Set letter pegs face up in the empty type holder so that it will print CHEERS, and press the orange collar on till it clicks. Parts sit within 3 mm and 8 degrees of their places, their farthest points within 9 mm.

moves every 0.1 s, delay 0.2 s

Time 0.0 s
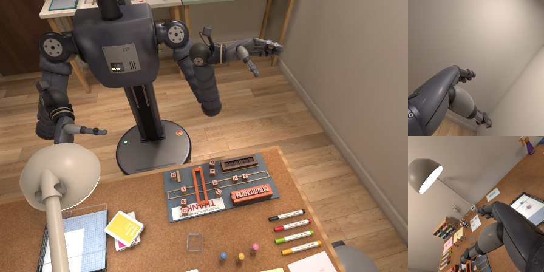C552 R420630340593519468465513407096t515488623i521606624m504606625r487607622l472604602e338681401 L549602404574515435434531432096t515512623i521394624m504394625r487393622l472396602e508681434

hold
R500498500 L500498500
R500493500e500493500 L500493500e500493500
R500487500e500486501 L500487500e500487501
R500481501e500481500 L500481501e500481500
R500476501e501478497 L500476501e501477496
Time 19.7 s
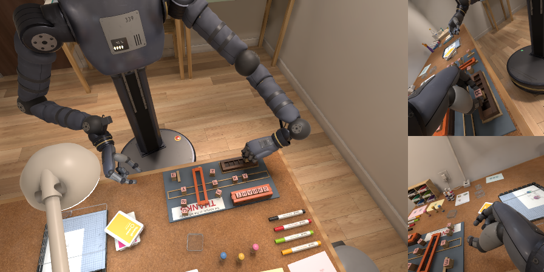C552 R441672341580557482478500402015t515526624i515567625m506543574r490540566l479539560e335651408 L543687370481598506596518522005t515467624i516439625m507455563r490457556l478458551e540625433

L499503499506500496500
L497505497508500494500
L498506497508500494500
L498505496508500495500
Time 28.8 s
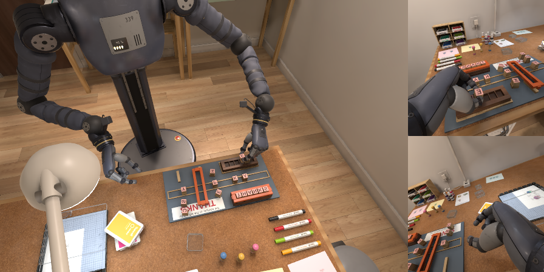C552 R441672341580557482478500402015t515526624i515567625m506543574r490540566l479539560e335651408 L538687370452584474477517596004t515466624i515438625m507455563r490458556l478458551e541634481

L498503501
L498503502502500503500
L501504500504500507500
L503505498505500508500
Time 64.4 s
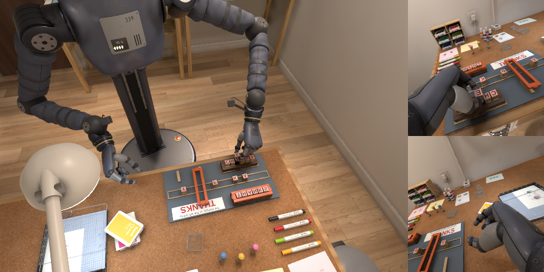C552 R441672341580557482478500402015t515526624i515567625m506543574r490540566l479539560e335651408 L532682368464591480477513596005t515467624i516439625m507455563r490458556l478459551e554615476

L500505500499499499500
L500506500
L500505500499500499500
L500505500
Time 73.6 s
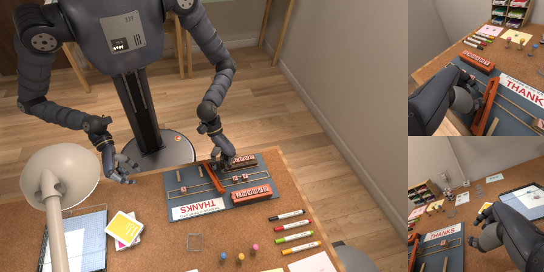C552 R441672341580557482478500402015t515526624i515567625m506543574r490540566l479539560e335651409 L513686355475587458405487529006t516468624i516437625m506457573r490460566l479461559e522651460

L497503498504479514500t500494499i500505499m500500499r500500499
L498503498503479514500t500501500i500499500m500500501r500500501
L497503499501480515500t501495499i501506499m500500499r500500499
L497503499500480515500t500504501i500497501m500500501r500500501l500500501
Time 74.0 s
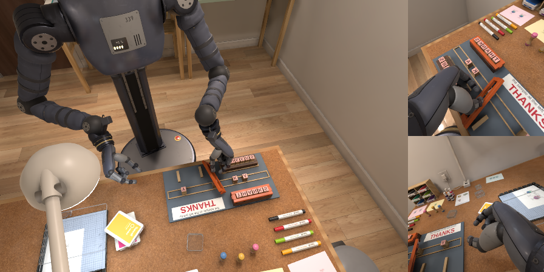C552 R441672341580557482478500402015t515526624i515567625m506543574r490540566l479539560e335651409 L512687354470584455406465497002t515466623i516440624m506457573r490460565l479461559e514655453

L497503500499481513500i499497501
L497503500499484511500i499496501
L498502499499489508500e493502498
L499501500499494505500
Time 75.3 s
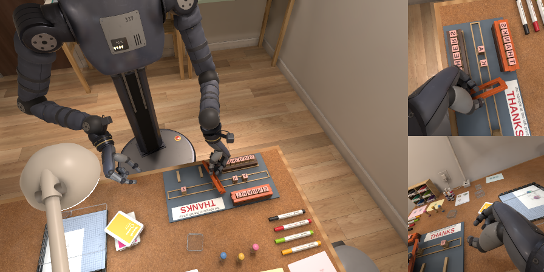C552 R441672341580557482478500402015t515526624i515567625m506543574r490540566l479539560e335651409 L509689353465573441426440469007t515469624i515438625m506457574r490460566l478461560e505658452

L497503498499501503500t500499500
L497503499499501502500t500495499i501505499m500500499r500500499l501500499
L498502500499500501500t500498500i500501500m500499500
Lt500495499i500505499m500500499
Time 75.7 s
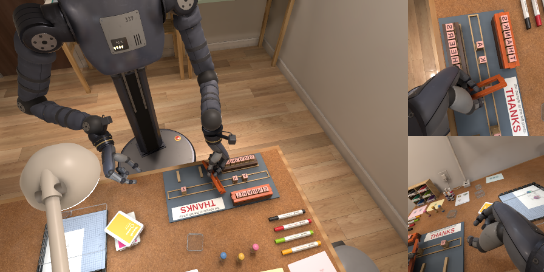C552 R441672341580557482478500402015t515526624i515567625m506543574r490540566l479539560e335651409 L507691352461569440430435471007t515469624i515438625m506457574r490460566l478461560e504659453

Lt500501500i500499500m500500501
Lt500496499i501504499m500500499
Lt501490497i502510497m500500497r500500497l500499498
Lt501485495i502515495l500500497
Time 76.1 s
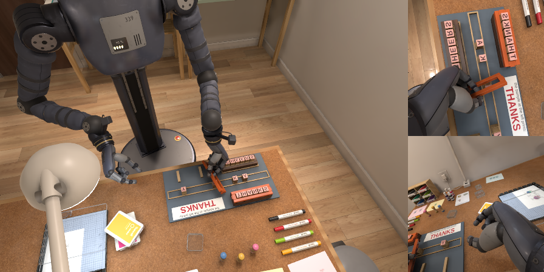C552 R441672341580557482478500402015t515526624i515567625m506543574r490540566l479539560e335651409 L507691352461569439430435472002t515466624i516441625m506456574r490460566l479461559e504659453

Lm500500497r500500497l501500497
Lt501486495m500500497r500500497l501500498
Lt502486495i502513495m500500497r500500497l501499498
Lm500500497r500500497l500500498
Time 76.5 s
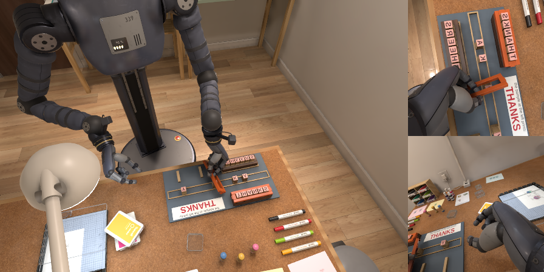C552 R441672341580557482478500402015t515526624i515567625m506543574r490540566l479539560e335651409 L507691352461569439430435471000t515464623i516444624m506456570r490460562l479461556e504659453

Lm500500497r500500497l500500498
L500499500501500499500
L500498500502500496500m500500497r500499498l500499498
L499495499505499491500
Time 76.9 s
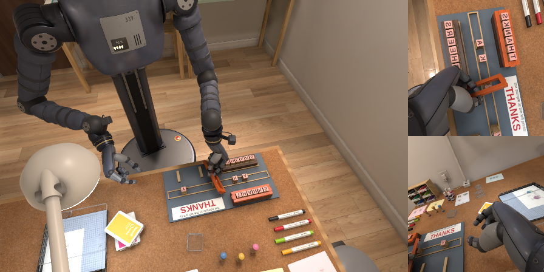C552 R441672341580557482478500402015t515526624i515567625m506543574r490540566l479539560e335651409 L507691352461569439430435471000t515464623i516444624m506456566r491460559l479461553e504659453

L497492499508499485500e508494483
L496491499510502480500m500499498r499499499l500499499e515490479
L496491499511506477500e511490478
L492492500510513476500e507491482
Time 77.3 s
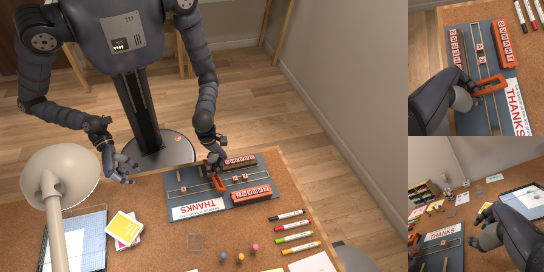C552 R441672341580557482478500402015t515526624i515567625m506543574r490540566l479539560e335651409 L507689352477582448418455466000t515464623i516444624m507456564r490459557l479459552e507656446

L488494502509519475500r500498499l500499500e504495491
L487497504506523475500e506497499
L485498504504526477500
L486500505502527481500
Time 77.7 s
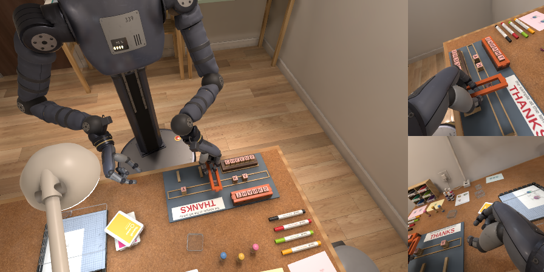C552 R441672341580557482478500402015t515526624i515567625m506543574r490540566l479539560e335651408 L503686354499592461401494487000t515464623i516444624m507455563r490457556l478458551e510654442

L487500505500528487500
L489500506499528494500
L490500506499527499500e529489520
L489501505500527500500e529485518
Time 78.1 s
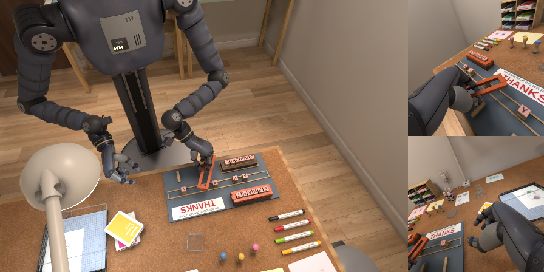C552 R441672341580557482478500402015t515526624i515567625m506543574r490540566l479539560e335651408 L497686356503592461405515529000t515464623i516444624m507455563r490457556l478458551e518652448

L489500504500527500500e528484516
L490499504500527501500
L490500504500528501500
L489502504500528501500
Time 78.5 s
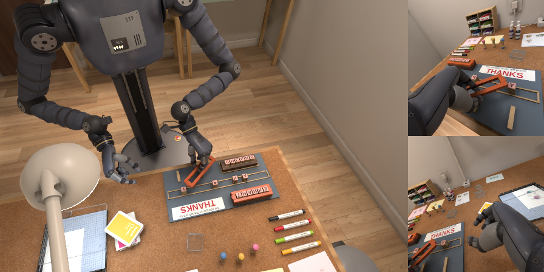C552 R441672341580557482478500402015t515526624i515567625m506543574r490540566l479539560e335651408 L492686358487592464425515564000t515464623i516444624m507455563r490457556l478458551e530645455

L490504504500527501500
L490508503500526500500e519480503
L491513502500523500500e515483498
L494514501500516501500
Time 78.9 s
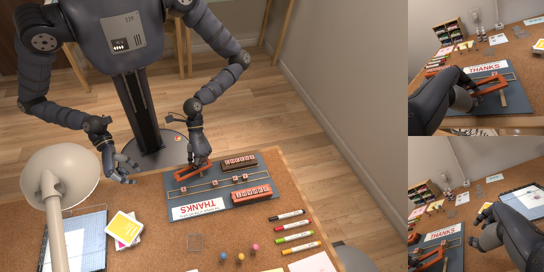C552 R441671341580557482478500402015t515526624i515567625m506543574r490540566l479539560e335651408 L487689360474592472458515589000t515464623i516444624m507455563r490457556l478458551e539637458

L497512501500510501500
L498508501
L499505500500501500500
hold
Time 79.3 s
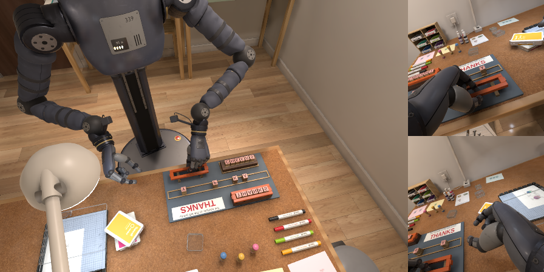C552 R441672341580557482478500402015t515526624i515567625m506543574r490540566l479539560e335651408 L484694361469592477474514595000t515464623i516444624m507455563r490457556l478458551e542634457

hold
hold
L501501500
L500503500
L500504500
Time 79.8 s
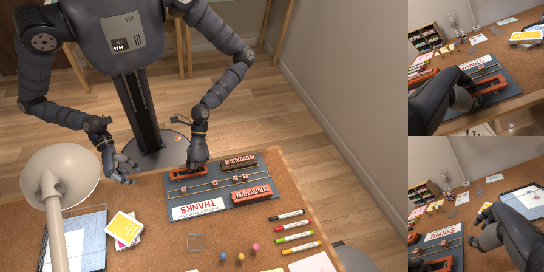C552 R441672341580557482478500402015t515526624i515567625m506543574r490540566l479539560e335651408 L484695361469592477474515595000t515464623i516444624m507455563r490457556l478458551e541635457

L500504500499499500500
L500503500t503486496
Lt503489497i502510496
Lt501496499i501503499
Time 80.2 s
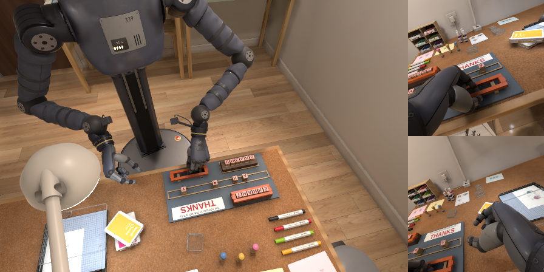C552 R441672341580557482478500402015t515526624i515567625m506543574r490540566l479539560e335651408 L484696361469592476473515595000t515464623i516444624m507455563r490457556l478458551e540636458

Lt500501500i500499500
Lt499501500
hold
L500501501
L500500501
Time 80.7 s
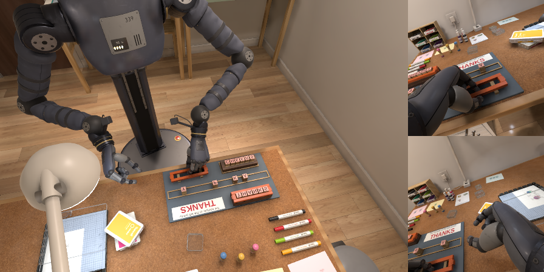C552 R441672341580557482478500402015t515526624i515567625m506543574r490540566l479539560e335651408 L484696361469592476473515595002t515465624i516442625m507455563r490457556l478458551e540636458

L500498501t500500499
L500496500
L500493500
L500492500t500504500i499496500
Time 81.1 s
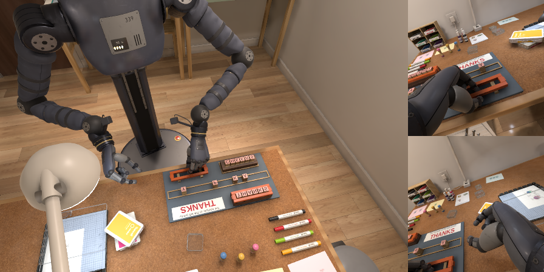C552 R441672341580557482478500402015t515526624i515567625m506543574r490540566l479539560e335651408 L484696361469592476473515595003t515466623i516442625m507455563r490457556l478458551e540636458

L500494500t500515500i499484500m500502503r500502504l501502502
L500497499501501501500t500519501i499480500m500501503r500501503l500501503
L501499498502501502500t500513501i499486500m500501507r500502507l501502505
L502500497502501503500m500501507l500501503
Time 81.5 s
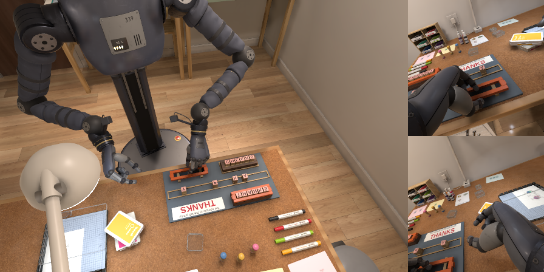C552 R441672341580557482478500402015t515526624i515567625m506543574r490540566l479539560e335651408 L484693361468592477473515595021t515478624i515428625m507456565r490459559l478459553e541634458

L502500495503502505500m500500506r500500504
L502500494504503507500m500500504r500500502l500500502
L503500493504503508500r500500502
L503500494504503507500
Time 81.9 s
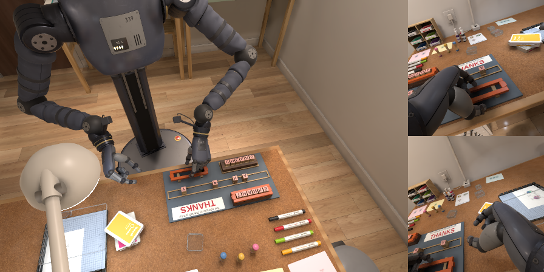C552 R441672341580557482478500402015t515526624i515567625m506543574r490540566l479539560e335651408 L485693359461590482475508597030t515484624i514422625m507457573r490459564l478460556e544631455

L503499495503502506500r500500501l500500502
L502499496502502504500
L501500498501501502500
L500500499501500501500
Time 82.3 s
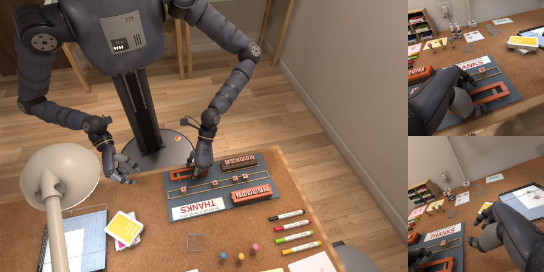C552 R441672341580557482478500402015t515526624i515567625m506543574r490540566l479539560e335651408 L486693357453587488478502598030t515484624i514422625m507457574r490459566l478460559e546626450

hold
hold
hold
L500502501500501500500
L499504501
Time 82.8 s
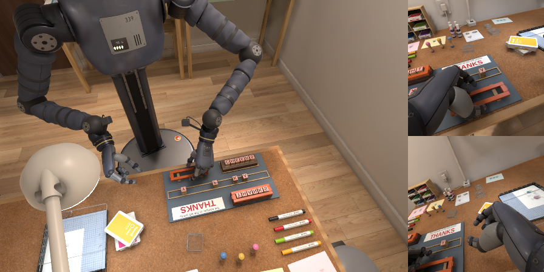C552 R441672341580557482478500402015t515526624i515567625m506543574r490540566l479539560e335651408 L486693357452587489478500598030t515484624i514422625m507457574r490459566l478460559e546626450

L500506501
L500506500t500496500i500504500
L500504500t500495500e500499497
L500502500t500495500i500504500
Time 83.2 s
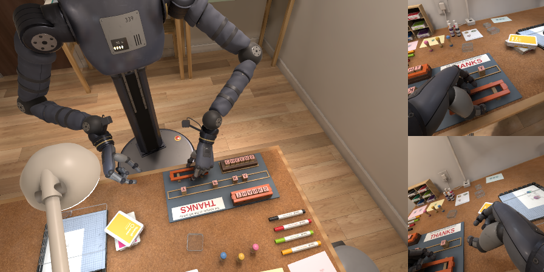C552 R441672341580557482478500402015t515526624i515567625m506543574r490540566l479539560e335651408 L486695357452587489479500598028t515483624i514423625m507457574r490459566l478460559e545627450

L500501500t500496500i500504500
Lt500496500
Lt500498500i501502500
L500501500t501492499i502508499m500500499r500500498l501500499
Lt501486497i502515497m500500497r500500497l501500497
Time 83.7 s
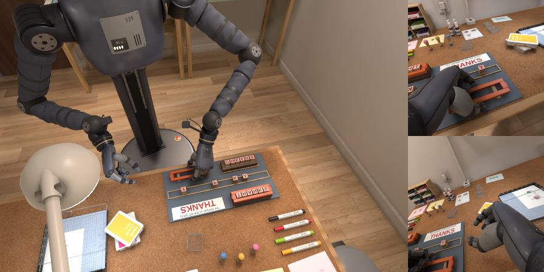C552 R441672341580557482478500402015t515526624i515567625m506543574r490540566l479539560e335651408 L486696357452587489479501598022t515479625i514427625m507457574r490459566l478460559e546626449

Lt501484496i502516496
L500500500t501483496i502517496m500500497r500500497l501500498
L500498500t501483496m500500497r500500497l500500498
L502494501m500500497l500500498
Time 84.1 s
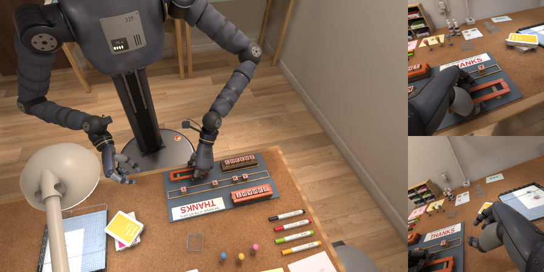C552 R441672341580557482478500402015t515526624i515567625m506543574r490540566l479539560e335651408 L486696357452587489479500598020t515478624i515428625m507457571r490460563l479460557e546626449

L509486502m500500497r500500497l500500498
L519478504
L534474507m500500497r500499497l500499498
L544475510
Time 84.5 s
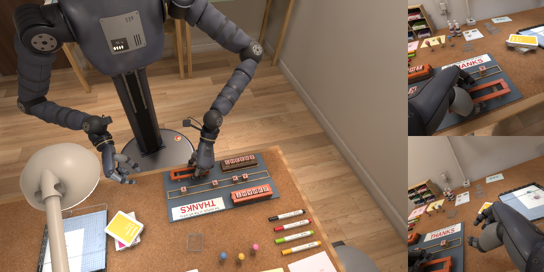C552 R441672341580557482478500402015t515526624i515567625m506543574r490540566l479539560e335651408 L488692358452587489479500598020t515478624i516428625m507457567r490460559l479460554e549622451

L550483512500499501500
L549492512t502483496m500499498r499499499l500499498e514463511
L535498508
L521500504
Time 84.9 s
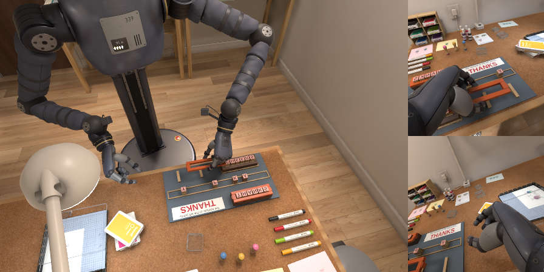C552 R441671341580557482478500402015t515526624i515567625m506543574r490540566l479539560e335651408 L510683363451586489478500598020t515478624i516428625m507456564r490459557l478459552e557605458

L513502503m500499499r500499499
L512502503
L512502503
L513501503
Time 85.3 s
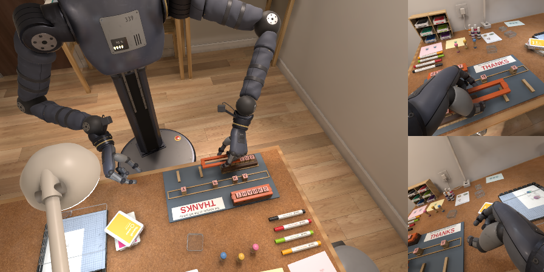C552 R441672341580557482478500402015t515526624i515567625m506543574r490540566l479539560e335651409 L517683364451586489478500598021t515478624i516428625m507455563r490458556l478458551e558599457

Re500500499 L513501503e502487494
L514502503e501497503
L518503504500499500500e500513518
L522503505e498522524
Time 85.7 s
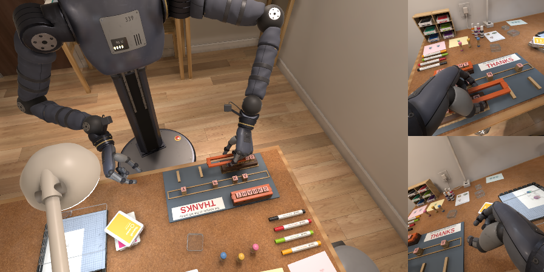C552 R441672341580557482478500402015t515526624i515567625m506543574r490540566l479539560e335651408 L523684366451587489478501598021t516478624i516428625m507455562r490457556l478458551e559594456

L524504507e497519521
L520502506
L515502503
L508501501
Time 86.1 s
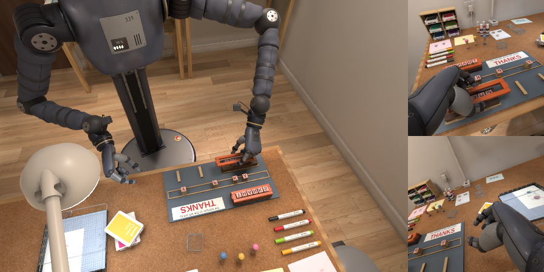C552 R441671341580558482478500402015t515526624i515567625m506543574r490540566l479539560e335651408 L533685368451586488477501597021t516478624i516428625m507455562r490457556l478458551e558602464

L503500501
hold
L500500500
hold
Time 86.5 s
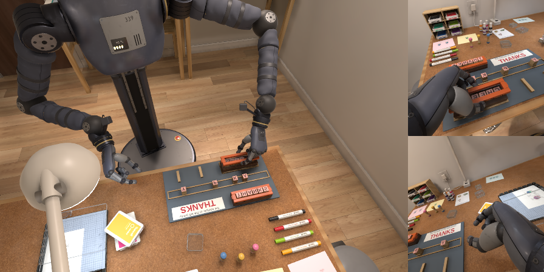C552 R441672341580557482478500402015t515526624i515567625m506543574r490540566l479539560e335651408 L536686369451587488477501597021t516478624i516428625m507455562r490457556l478458551e558603466

L500501500
L500502500
L500503500
L500504500
L500505500
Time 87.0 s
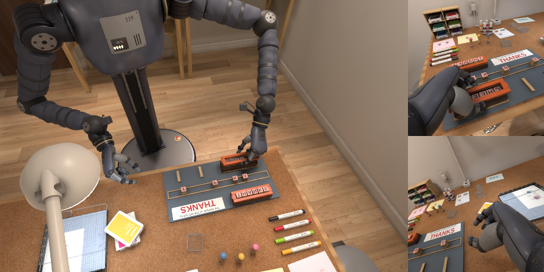C552 R441672341580557482478500402015t515526624i515567625m506543574r490540566l479539560e335651408 L536686368451587488477501597021t516478624i516428625m507455562r490457556l478458551e558604465

L500505500
L500505500
L500505500
L499504500
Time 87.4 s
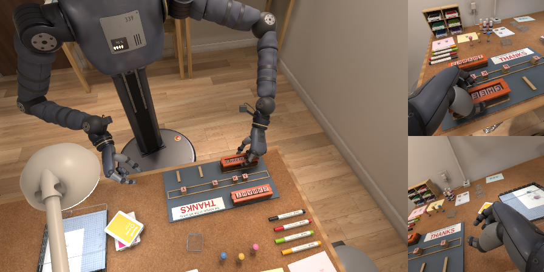C552 R441672341580557482478500402015t515526624i515567625m506543574r490540566l479539560e335651408 L536689368451587488477501597021t516478624i516428625m507455562r490457556l478458551e557606465

L500504500
L500505501
L500505501
L500504500
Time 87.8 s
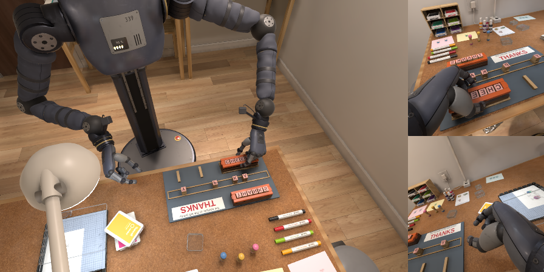C552 R441672341580557482478500402015t515526624i515567625m506543574r490540566l479539560e335651408 L536691369451587488477501597021t516478624i516428625m507455562r490457556l478458551e557608465

hold
hold
Lt502486497i501513497
Lt501495499i500505499
L500500500t500501500i500499500
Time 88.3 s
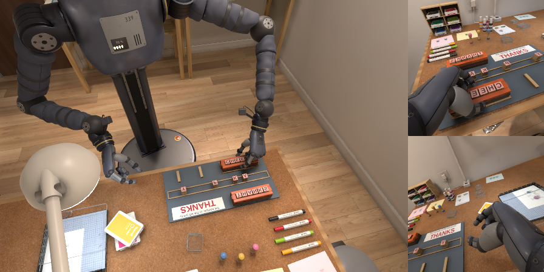C552 R441672341580557482478500402015t515526624i515567625m506543574r490540566l479539560e335651408 L536692369451587488477501597021t516478624i516428625m507455562r490457556l478458551e556608465

Lt499502500i500498500
Lt500503500i501497500
Li500498500
hold
Lt500502500m500501505r500500503l500501504
